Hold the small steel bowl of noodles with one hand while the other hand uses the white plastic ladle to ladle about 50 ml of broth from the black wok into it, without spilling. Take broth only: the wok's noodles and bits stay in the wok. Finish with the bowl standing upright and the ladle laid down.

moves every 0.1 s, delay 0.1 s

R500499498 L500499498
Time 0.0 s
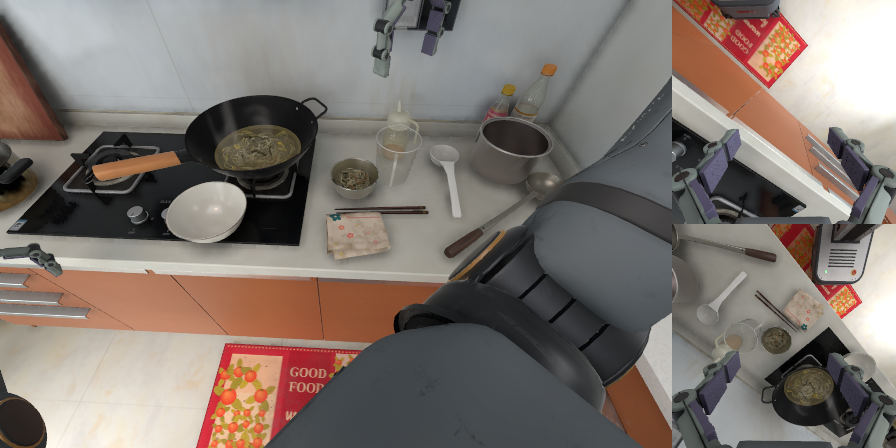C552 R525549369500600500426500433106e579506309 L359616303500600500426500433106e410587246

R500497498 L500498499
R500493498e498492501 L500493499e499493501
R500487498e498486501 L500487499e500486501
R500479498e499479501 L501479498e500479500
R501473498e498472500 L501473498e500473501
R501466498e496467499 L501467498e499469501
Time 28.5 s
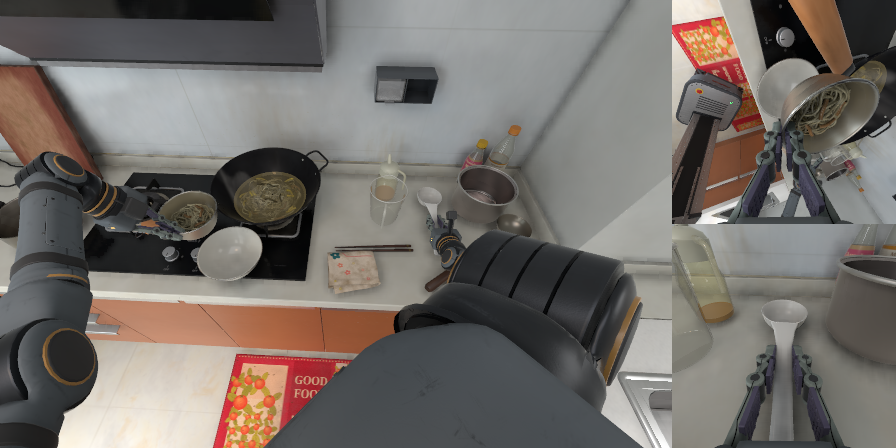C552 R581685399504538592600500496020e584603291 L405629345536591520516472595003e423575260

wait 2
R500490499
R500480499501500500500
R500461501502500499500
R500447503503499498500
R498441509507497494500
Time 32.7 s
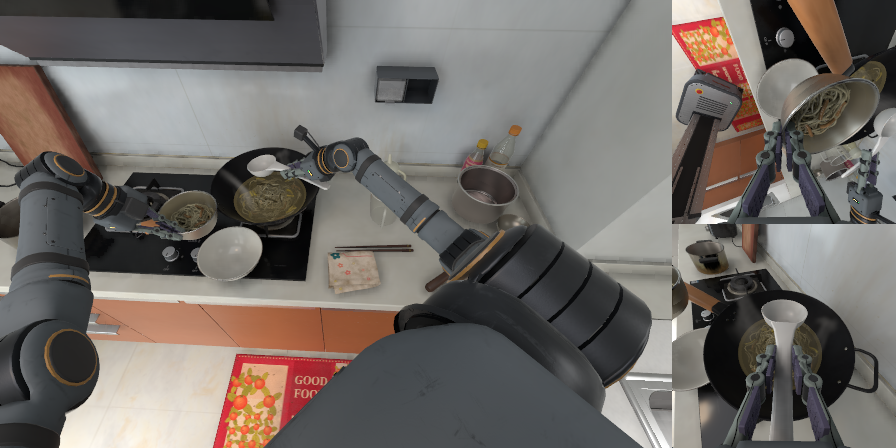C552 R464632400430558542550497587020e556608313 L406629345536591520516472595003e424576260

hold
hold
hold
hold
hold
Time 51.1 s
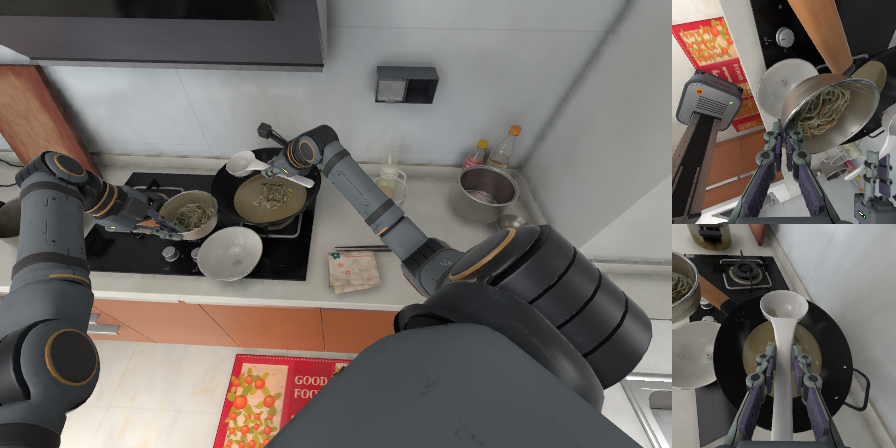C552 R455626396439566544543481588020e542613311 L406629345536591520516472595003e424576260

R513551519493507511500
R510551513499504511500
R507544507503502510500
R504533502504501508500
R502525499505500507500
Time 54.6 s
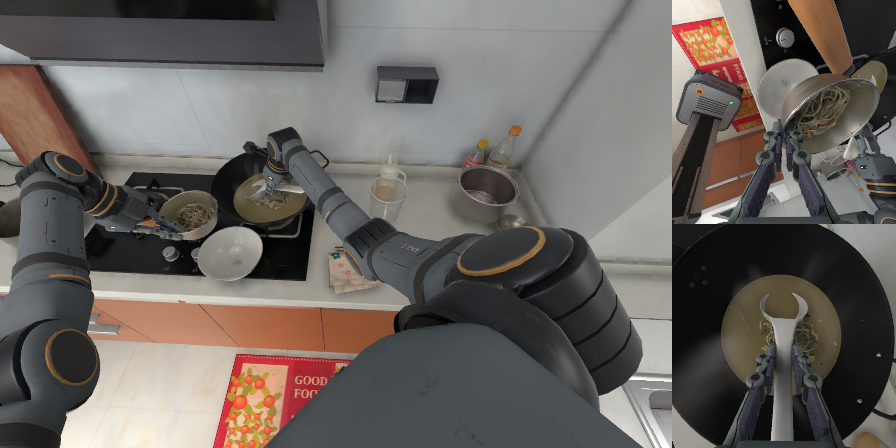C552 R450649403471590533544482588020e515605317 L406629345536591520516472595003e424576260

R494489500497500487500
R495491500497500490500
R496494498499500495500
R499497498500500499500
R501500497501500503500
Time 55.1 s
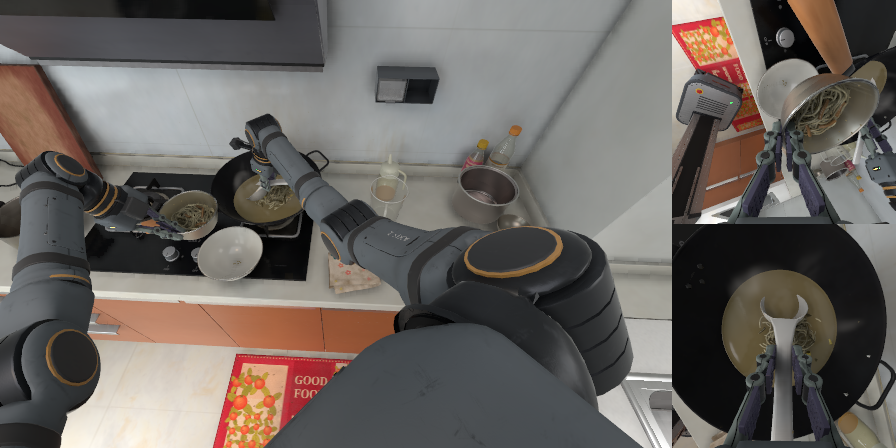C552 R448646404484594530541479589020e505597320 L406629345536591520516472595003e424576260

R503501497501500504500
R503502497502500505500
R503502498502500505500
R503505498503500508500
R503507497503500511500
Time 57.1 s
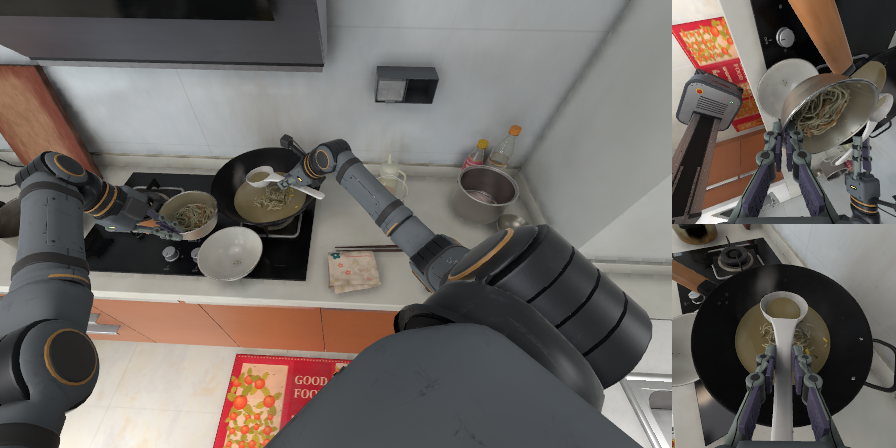C552 R462640400440569540550495586020e546612312 L406629345536591520516473595003e424576260

hold
R501498498
hold
R501497498501500501500
R501491498
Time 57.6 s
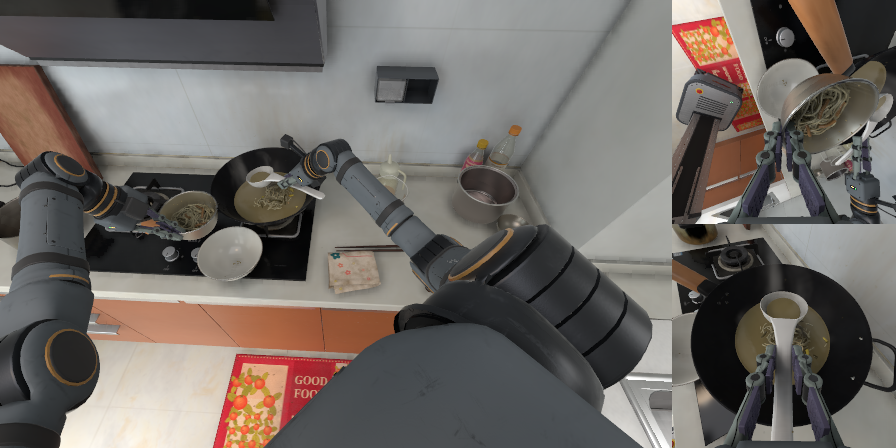C552 R462640399440569540550495586020e546611312 L406629345536591520516473595003e424576260

R501482497502499502500
R499467493503497503500
R495455487504495503500
R485447477506491504500
R475446467507487505500
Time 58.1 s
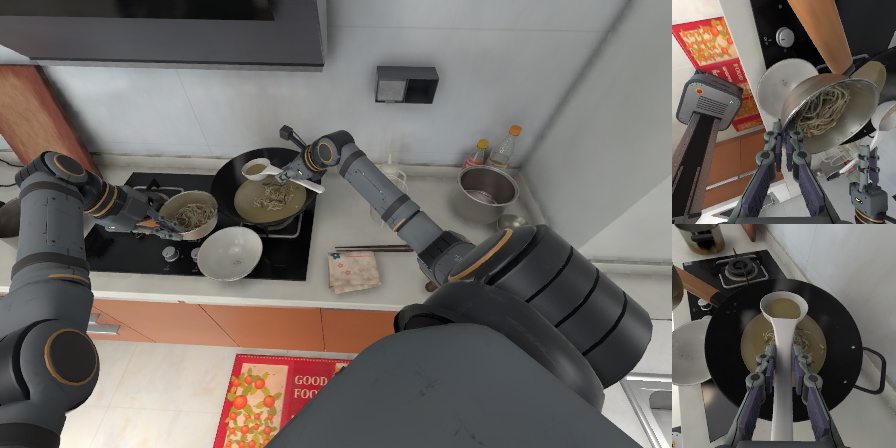C552 R461630397437566540548493588020e549610313 L406629345536591520516473595003e424576260

R467450460509483506500
R461456455510481507500
R457467453510479507500
R456479452510479507500
R459493454510481506500
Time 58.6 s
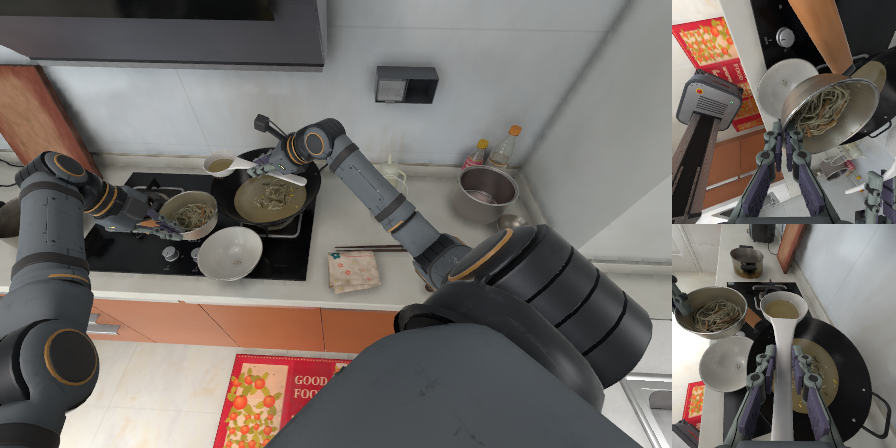C552 R448614382424557531527485595020e547611313 L406629345536591520516473595003e424576260

R466504458511484504500
R478509469515490502500
R489510479520494500500
R496508488523498498500
R499506492524499497500
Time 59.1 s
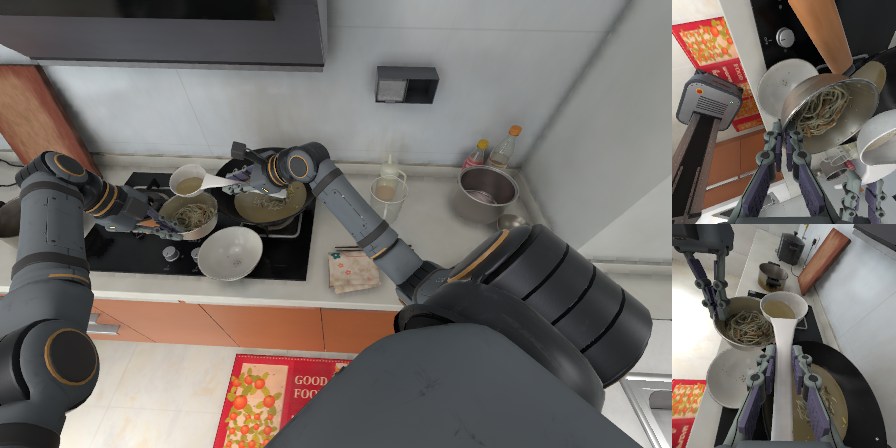C552 R437616370417549528512466593020e539618303 L406629345536591520516473595003e424576260

R500504494522500498500
R500502494520500498500
R500500494518500498500
R500499494517500498500
R500498495516500498500
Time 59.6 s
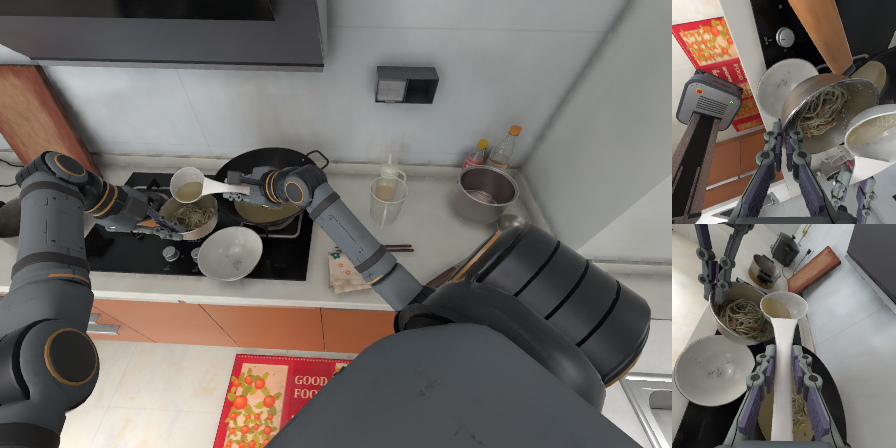C552 R437617368419542540510441580020e538623292 L406629345536591520516472595003e424575260

R500499495516500499500
R500499494516500499500
R500499494516500498500
R499498494516500498500
R500498494516500498500
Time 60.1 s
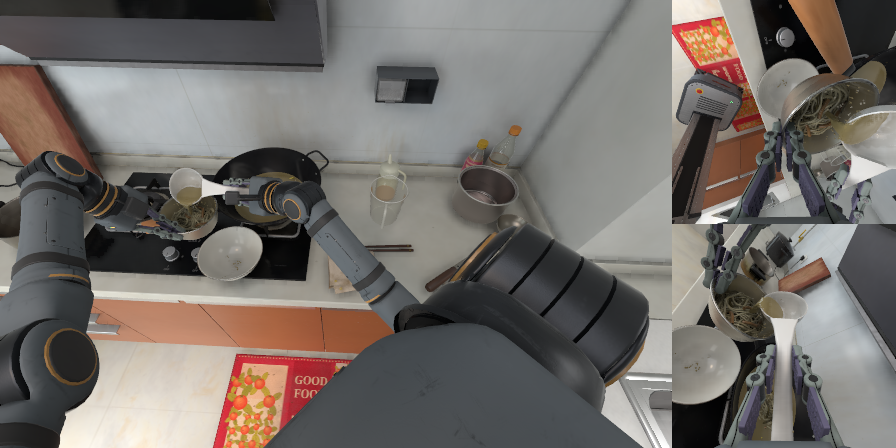C552 R437617366420534549508425565020e537625284 L406629345536591520516473595003e424575260

R500498495514500499500
R500498495511500499500
R500498497508500499500
hold
hold
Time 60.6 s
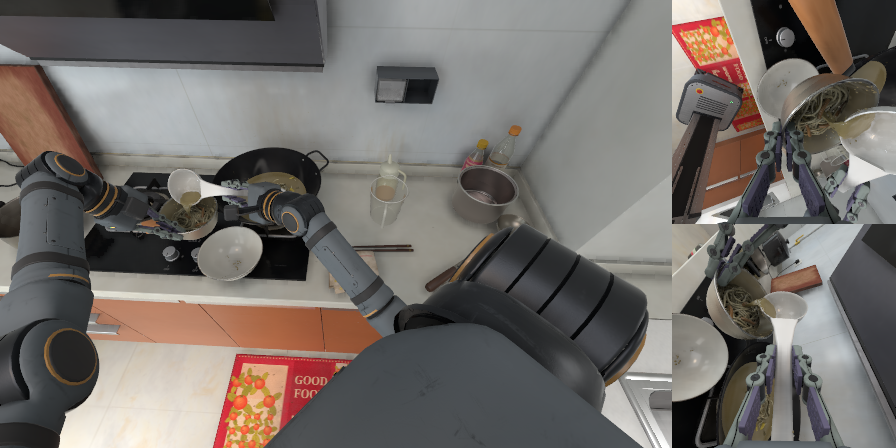C552 R436617365420527554506415553020e536626278 L406629345536591520516473595003e424575261

hold
R501499498
hold
hold
R500498497502500500500
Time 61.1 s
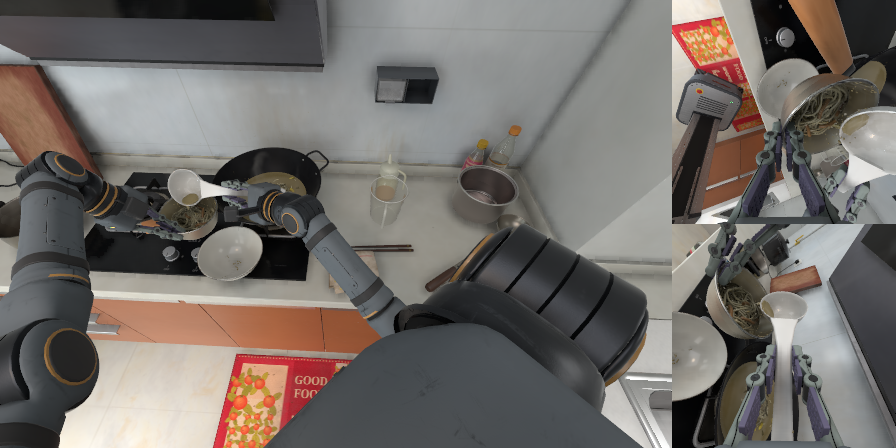C552 R436617365420527554506414551020e536626278 L406629345536591520516473595003e424575260

R500498496505500500500
R500499495510500499500
R500499494514500498500
R500498493517500498500
R499498492518500498500
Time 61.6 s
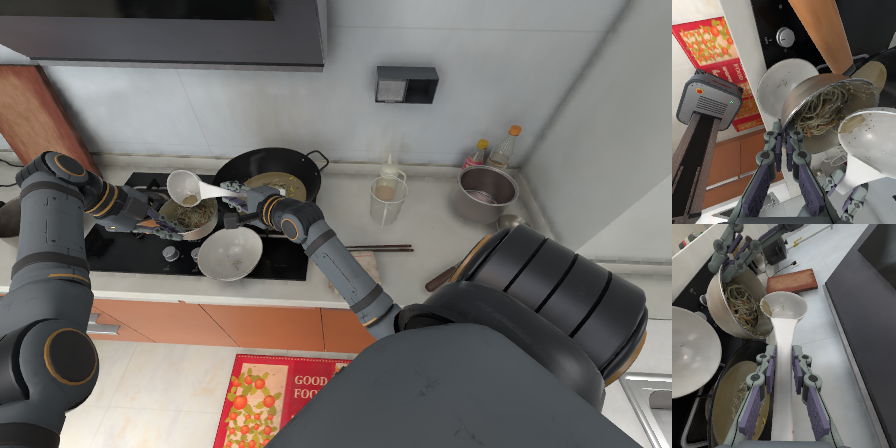C552 R436617364420523556505410544020e536626275 L406629345536591520516473595003e424575260

R500499491518500498500
R500498491518500498500
R500499492517500498500
R500498493514500499500
R500498495510500499500
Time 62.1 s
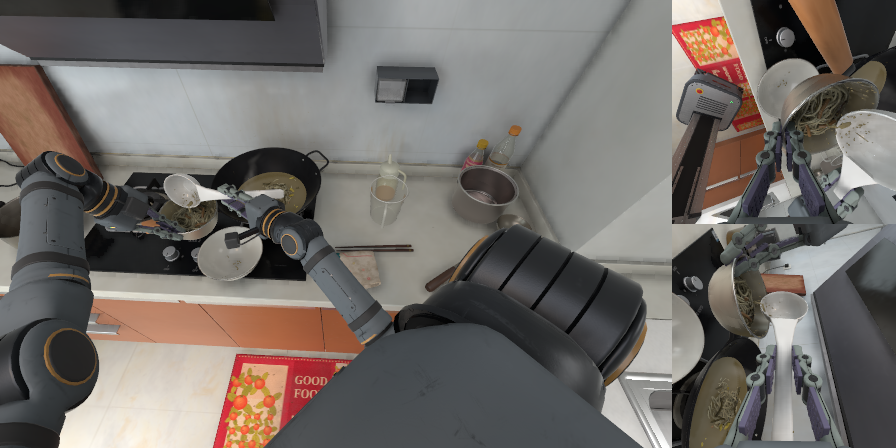C552 R436617361421510560502402519020e534626267 L406629345536591520516473595003e424575261

hold
hold
hold
hold
hold
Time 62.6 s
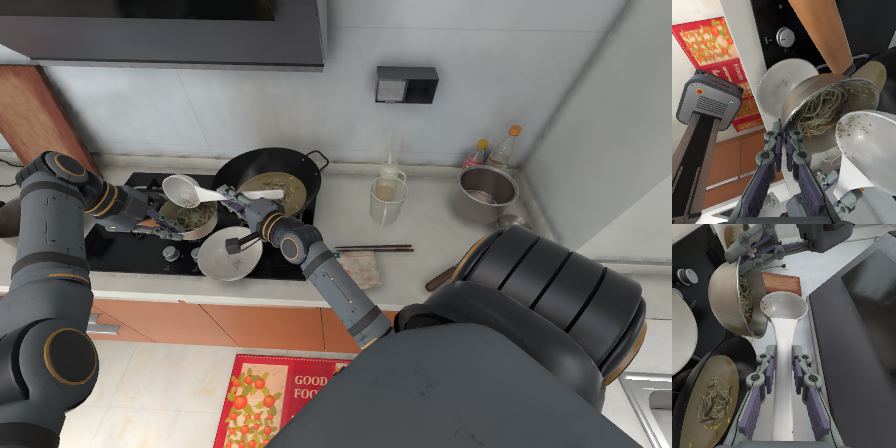C552 R436617361421507561501401513020e534626265 L406629345536591520516473595003e424575261

hold
hold
R501496501495500501500
R501494504490500502500
R501490508484500502500
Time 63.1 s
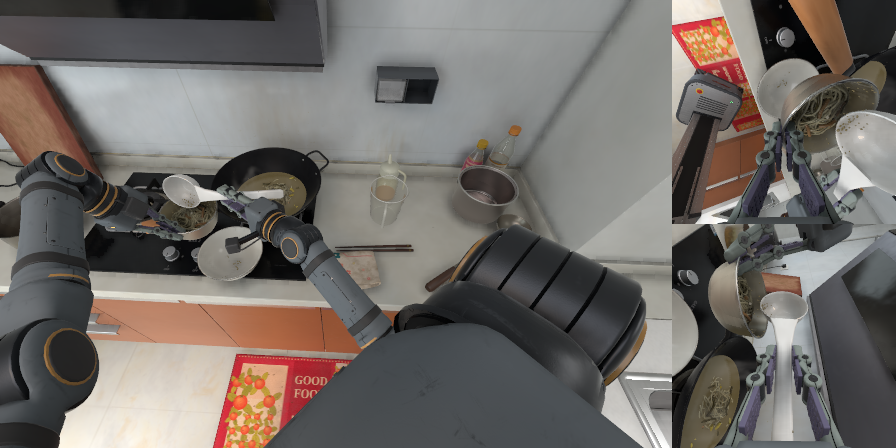C552 R436617361421508561502401515020e534626266 L406629345536591520516473595003e424575261

R502488510480500502500
R502486511477500503500
R503486512476501503500
R504485513476501503500
R507486516476502504500
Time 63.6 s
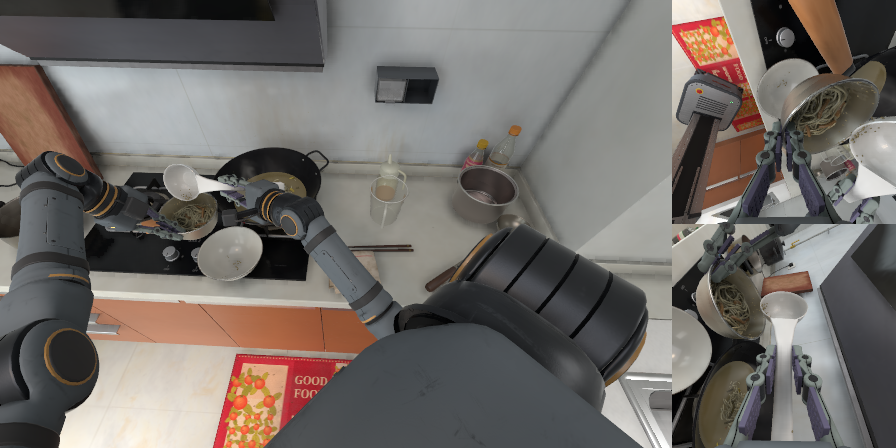C552 R436613365420520557505408539020e535626276 L406629345536591520516472595003e424575260

R515488525480504507500
R525490535485507510500
R536492544491509512500
R545492549495510514500
R551493549497510516500
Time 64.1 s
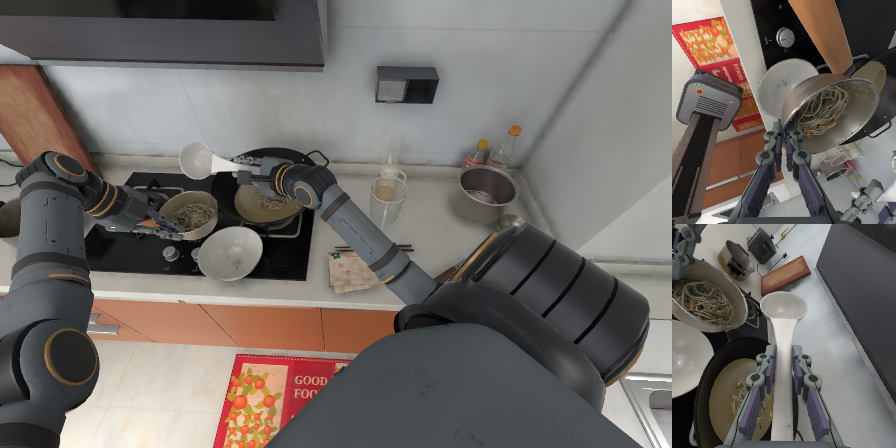C552 R444609378421526556518423561020e545622293 L406629345536591520516472595003e424576260

R554492548499509517500
R556492544500507517500
R556492540500505516500
R548493530500504513500
R538495521501503510500
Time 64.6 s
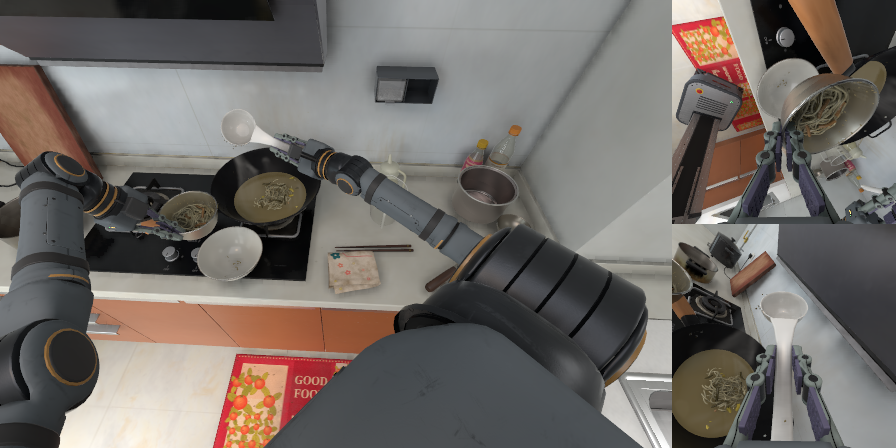C552 R465606397423510563540431561020e569606306 L406629345536591520516473595003e423575260

R528497512501502507500
R522498507500500506500
R521497506500500506500
R524497507500501506500
R536498509501501507500
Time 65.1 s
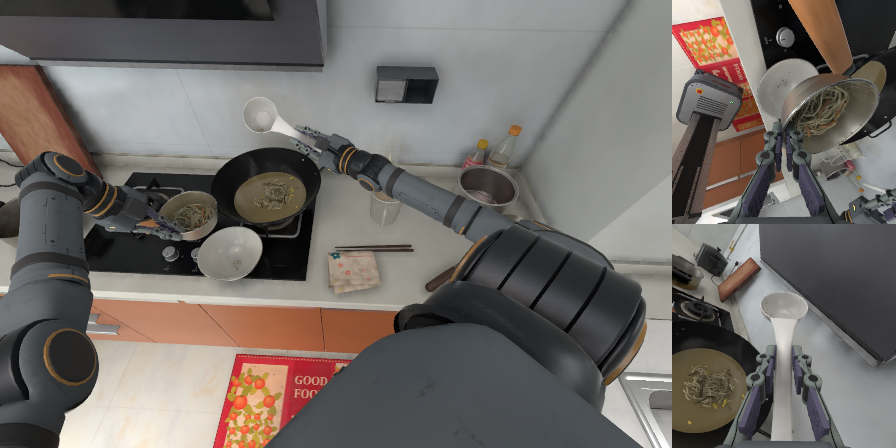C552 R476606403423503563547436560020e578597310 L406629345536591520516473595003e423575260

R550500512501502510500
R563503514500503511500
R569506514500504512500
R571510512500506511500
R570513511499508510500
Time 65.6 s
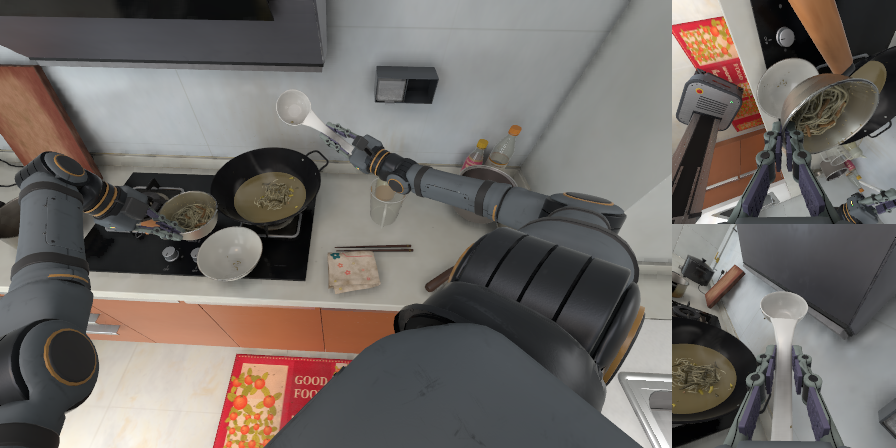C552 R496608409425493566557443559020e587583312 L406629345536591520516473595003e423575260

R570516510498511508500
R570519509497514507500
R570522508496516506500
R570524507495519505500
R569527505494520504500
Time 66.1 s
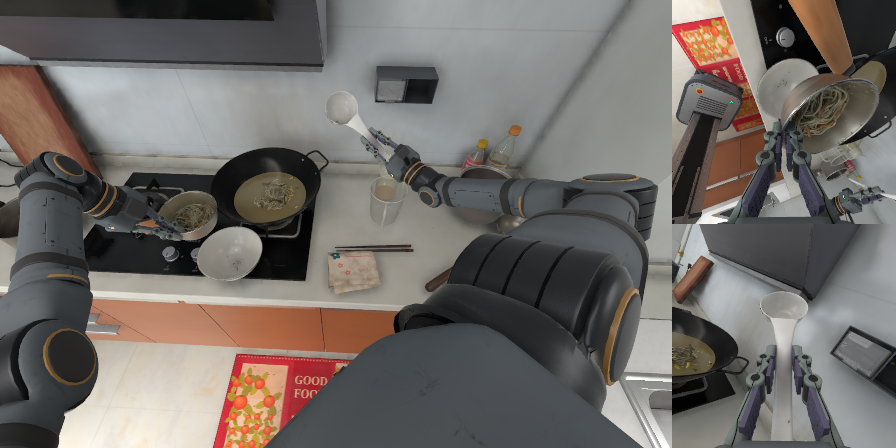C552 R524616414437488577571452550020e591574312 L406629344536591520516473595003e423575260

R568530504492522503500
R566532501490522503500
R564534499489522503500
R560536496488522502500
R556537493486521503500
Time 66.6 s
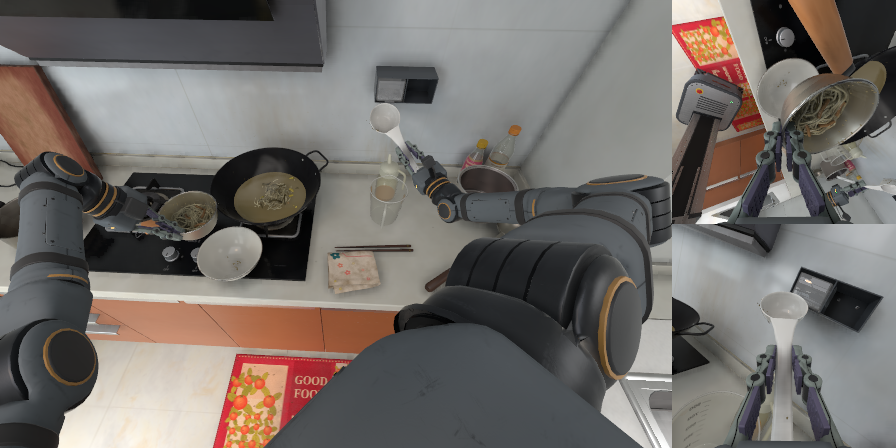C552 R550628416462496593585460533020e593572310 L405629345536591520516473595003e423575260

R551538490485520503500
R547539487484520504500
R543541484483519505500
R538541481482518506500
R533541479481516507500
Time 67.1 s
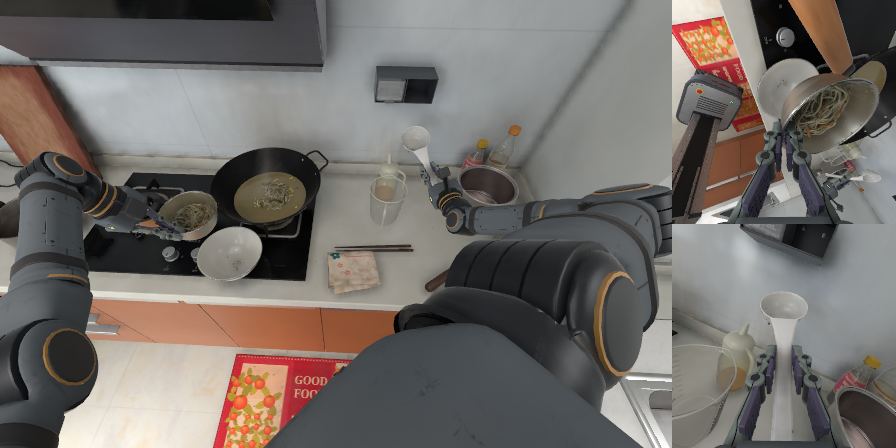C552 R569644413488514598594469516020e595574307 L405629345536591520516473595003e423575260

R528540477481515508500
R521539475481514510500
R515539473482513511500
R510540473482511512500
R507541475484510511500
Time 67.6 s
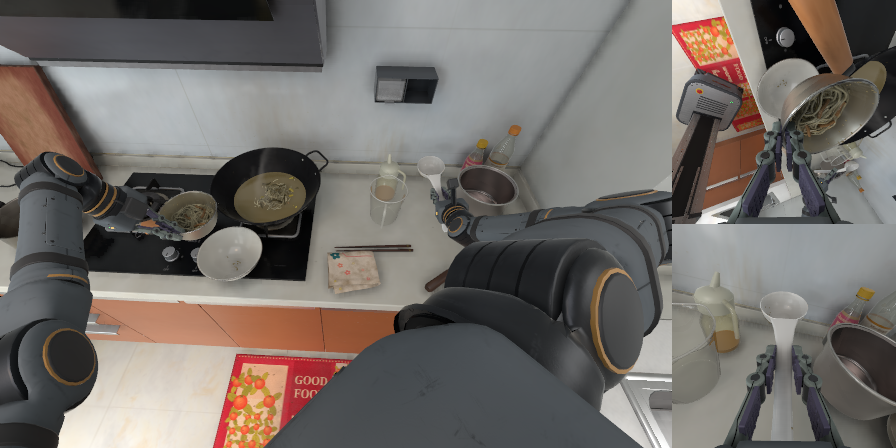C552 R579661404504538592599484502020e596574305 L405629345536591520516473595003e423575260

R505542481488507509500
R503543487492505506500
R500539492496502503500
R498532495
R498524497
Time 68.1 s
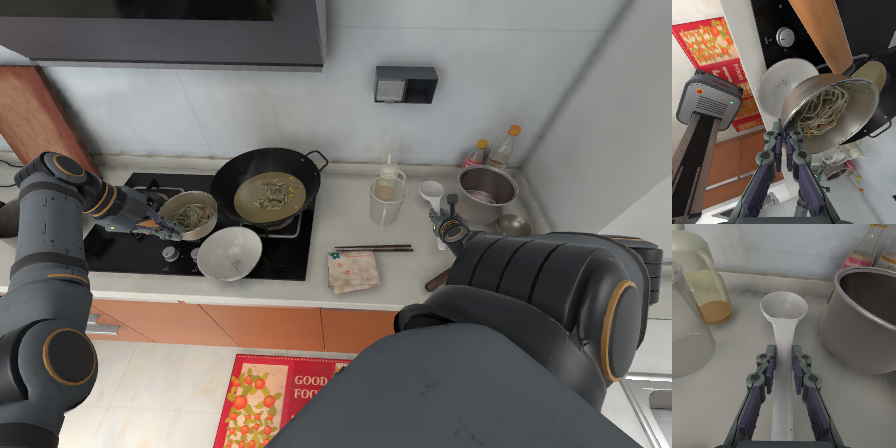C552 R581678399507551586600493496020e594587297 L405629345536591520516472595003e423575260

R499518497
R500512498
hold
hold
R500499498
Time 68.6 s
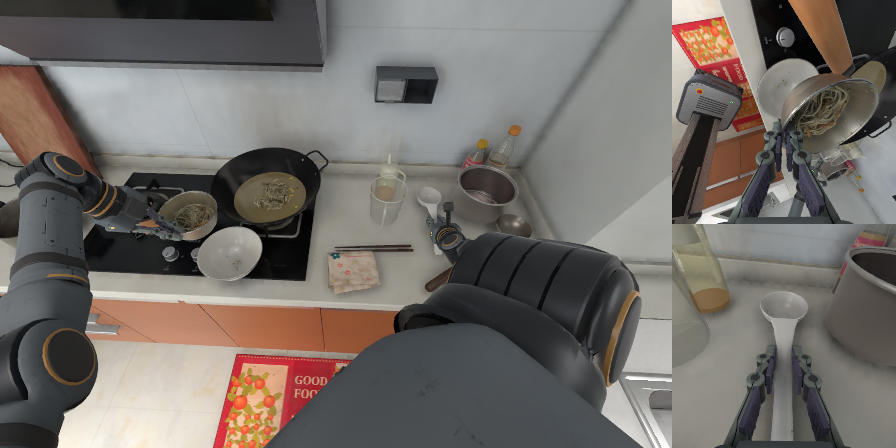C552 R580684399507551586600494496020e589597293 L405629345536591520516472595003e423575260

hold
hold
R500499499499500500522 L496492496501499500500
R501498499 L492487494
R501490499 L488482493
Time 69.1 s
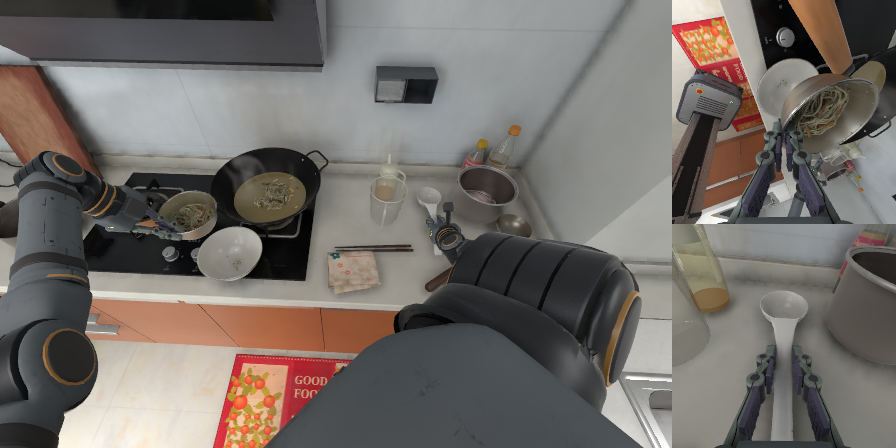C552 R580684399507551586600494496020e589597293 L405629345536591520516472595003e423575260

R500480498500499499500 L487481493500499500500
R499467496501497497487 L490485494
R497460493502495494500
R492465488503491490500
R488475484504488486500
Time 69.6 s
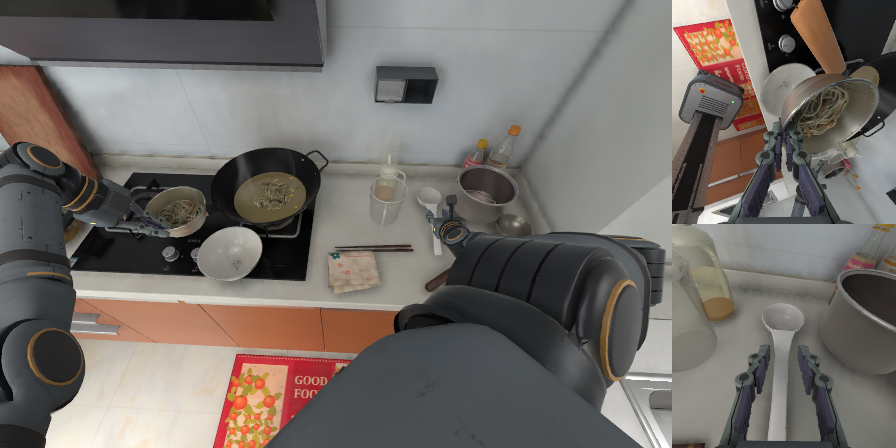C552 R580675398506550586599490499033e594587297 L401623343535591521515473595003e421574260

R486484482505485483500
R483489481506484482500
R479491479506482483500
R474492477506481485500
R469492476506480486500
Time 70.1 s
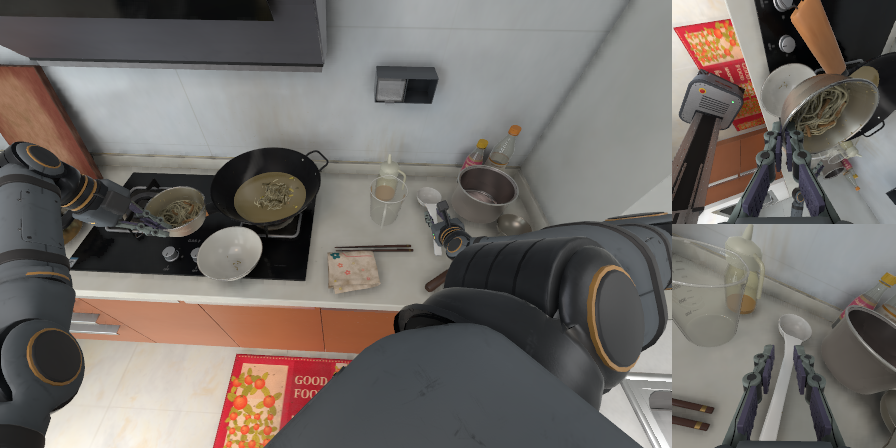C552 R574669391499544590593467518026e598578298 L401623343535591520515473595003e421574260

R465492474506479487500
R459493473505478489500
R454493471505478490500
R449493469505477492500
R444493468505476493500
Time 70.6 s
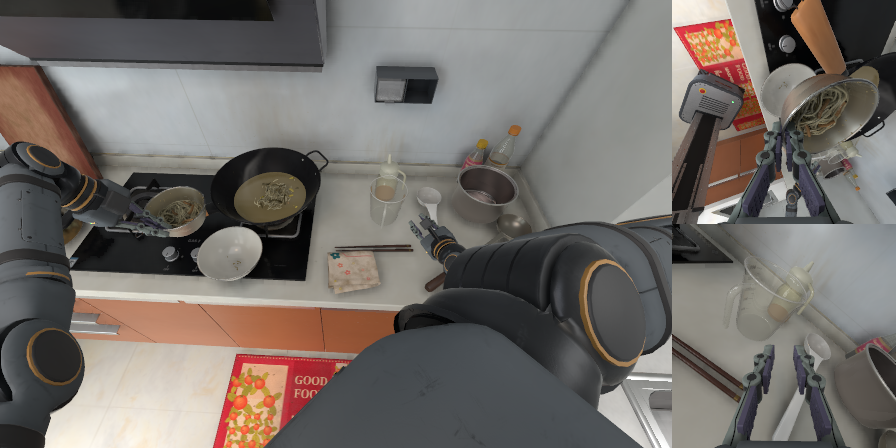C552 R560667382482540590579452537026e599576296 L401623343535591520515473595003e421574260

R440493467504476495500
R436492467503475495500
R434492467503475496500
R432491468503475497500
R431490470502475497500
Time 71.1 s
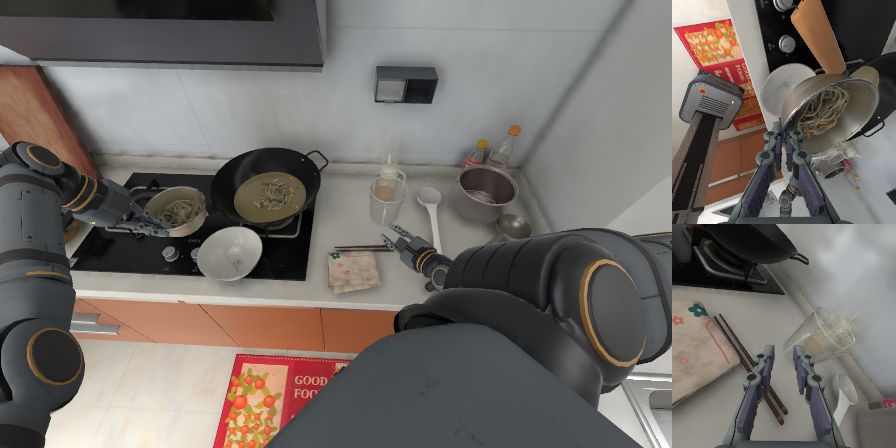C552 R534665369454537581557443559026e600579292 L401623343535591520515473595003e421574260

R430489471502475497500
R429488473502475497500
R429488475502475496500
R428487477503475495500
R431486480503476495500
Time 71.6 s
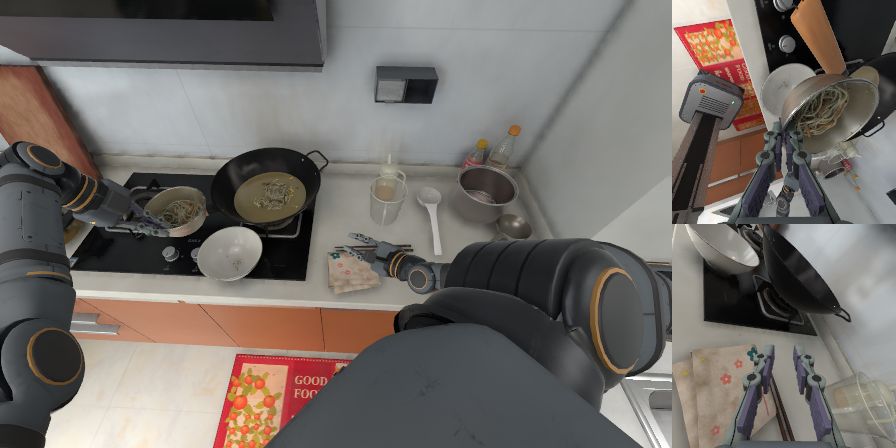C552 R507661359432538563533438572026e598587286 L401623343535591520515473595003e421574260

R443486484503480496500
R459489490502486496500
R471491493501490496500
R477492495501492496500
R479492495501492496500
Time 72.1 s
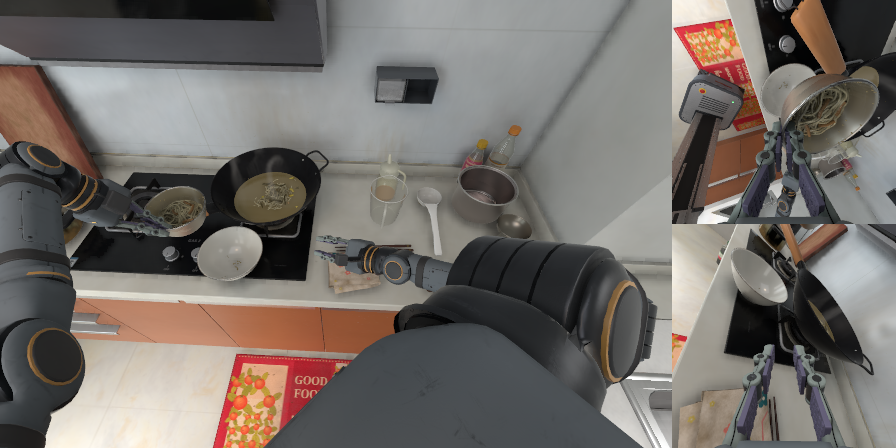C552 R488658354422540548512434574026e591598283 L401623343535591520515473595003e421574260

R480492495502493497500
R474491495502491496500
R462487495504487494500
R452483495505483491500
R446480497507481489500
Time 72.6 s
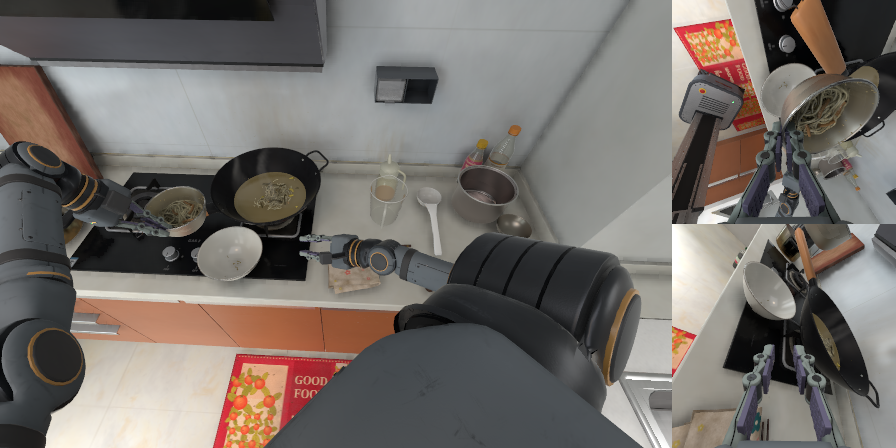C552 R477655353419543539499432573026e586604283 L401623343535591520515473595003e421574260

R446477498507480487500
R449475500508480486500
R452474502508480485500
R456473503509481485500
R459471504509482485500
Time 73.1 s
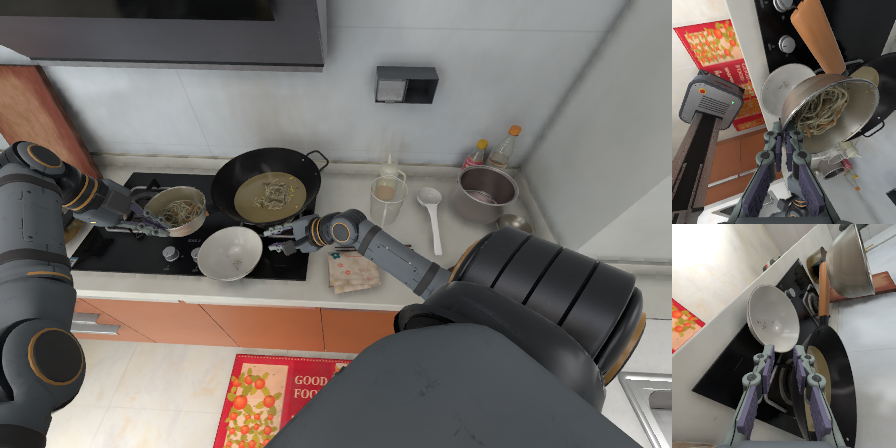C552 R456646353420555523468428561026e566617286 L401623343535591520515473595003e421574260

R462469504510483485500
R465468505510483484500
R468468504510483484500
R470467504510483484500
R473467503510483484500
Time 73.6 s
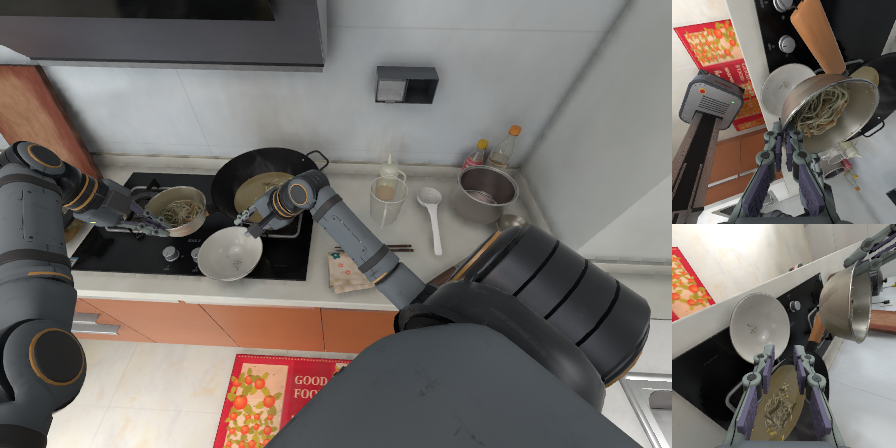C552 R443636356427567514443430543026e540622293 L401623343535591520515473595003e422574260

R476467503510484484500
R478468502511484484500
R480469502511484484500
R482470501511484484500
R484472501511484484500
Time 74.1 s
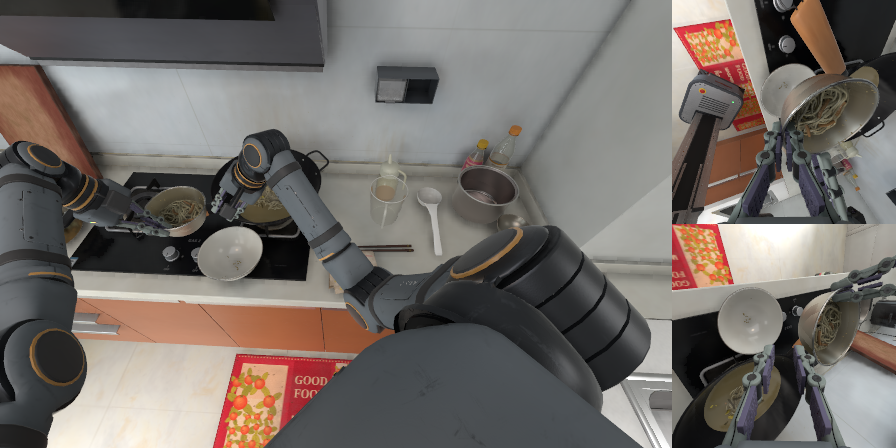C552 R432623358443581509420442515026e515617299 L402623343535591520515473595003e422574260

R486474502512484484500
R488476503512484485500
R489479503512484485500
R491482503512485485500
R493485503511487486500
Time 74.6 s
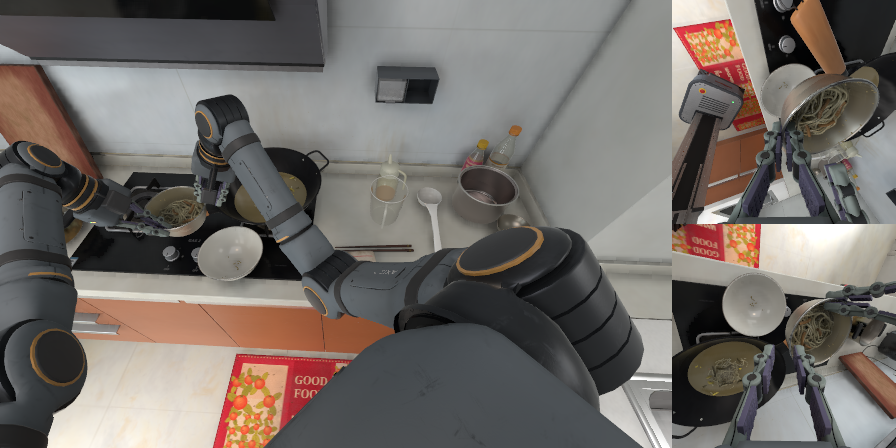C552 R427615359457590511410458491026e498608302 L402623343535591520515473595003e422574260

R495489502509490489500
R498493501
hold
hold
hold
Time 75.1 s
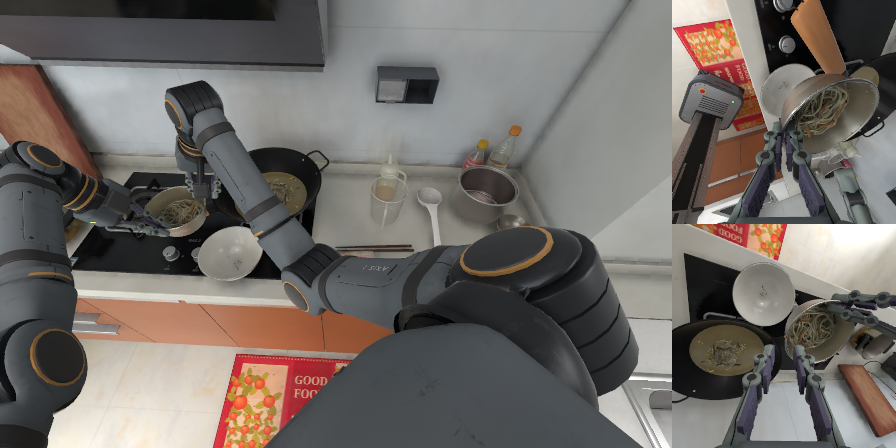C552 R425611360468593516407473475026e491602301 L402623343535591521515473595003e422574260

hold
hold
R498504498
R495509498
R492516499
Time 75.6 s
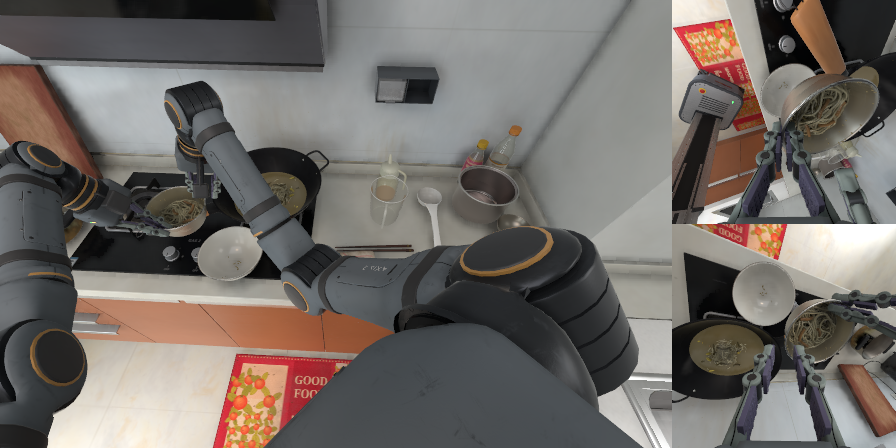C552 R425611360468593516407473475026e490602301 L402623343535591520515473595003e422574260

R490520499
R491522500
R492521501
R494519502
R495516501
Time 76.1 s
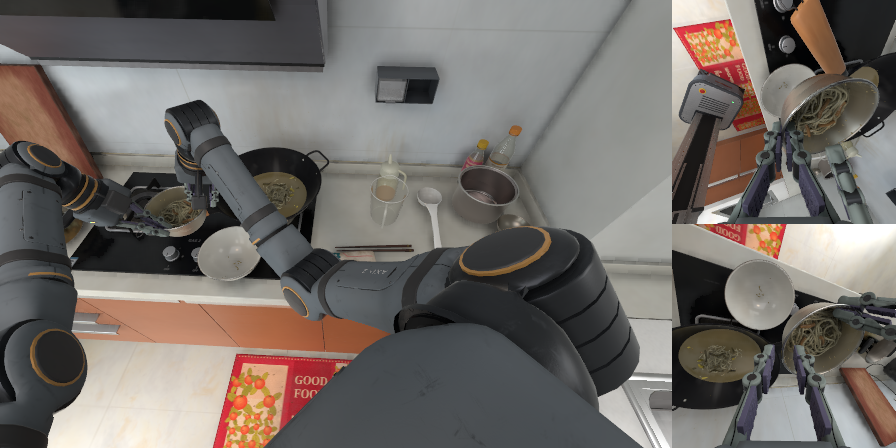C552 R421620361468593516407473475026e490603299 L402623343535591521515473595003e422574260

hold
hold
R500500499
R501499499500500500474
R501499499
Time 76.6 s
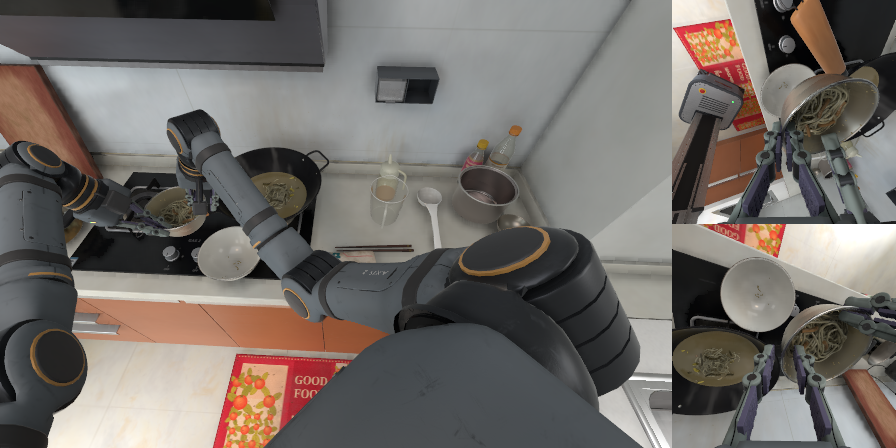C552 R420623361468593516407473475026e491604299 L402623343535591520515473595003e422574260

hold
hold
hold
hold
hold
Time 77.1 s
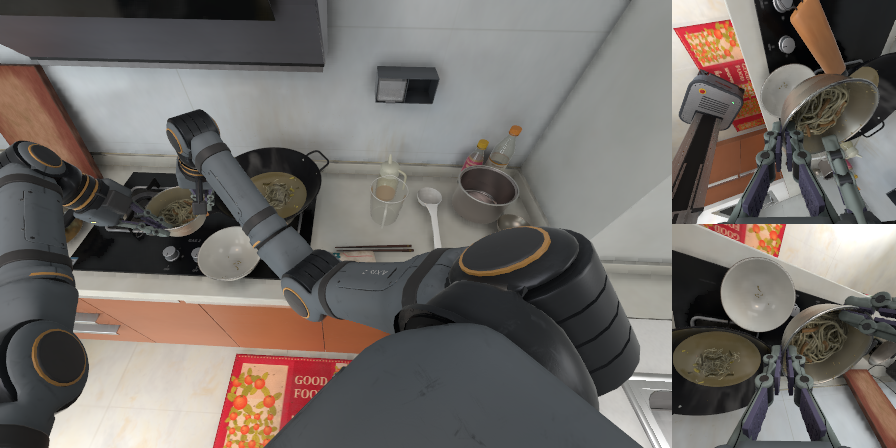C552 R420623362468593516407473475005e491604299 L402623343535591521515473595003e422574260

hold
hold
hold
L501497497501500499520
hold
